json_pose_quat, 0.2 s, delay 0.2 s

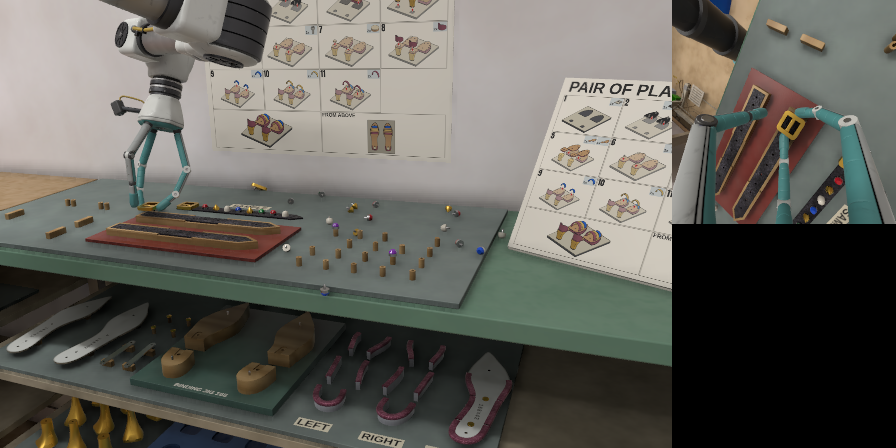R 470 -97 52, -38 3 -93, 93 -3 -38, 44, tips 0 -36 200, 26 11 201, -18 11 198. Base. Camera -452 -863 361, 88 37 -30, 38 -93 -3
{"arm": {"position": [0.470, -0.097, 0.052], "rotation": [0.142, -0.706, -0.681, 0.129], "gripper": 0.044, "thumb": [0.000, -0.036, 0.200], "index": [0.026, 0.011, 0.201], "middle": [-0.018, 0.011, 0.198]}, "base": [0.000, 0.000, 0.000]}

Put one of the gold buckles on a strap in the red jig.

{"arm": {"position": [0.469, -0.101, 0.050], "rotation": [0.113, -0.700, -0.703, 0.059], "gripper": 0.029, "index": [0.015, 0.009, 0.199], "middle": [-0.006, 0.009, 0.195]}}
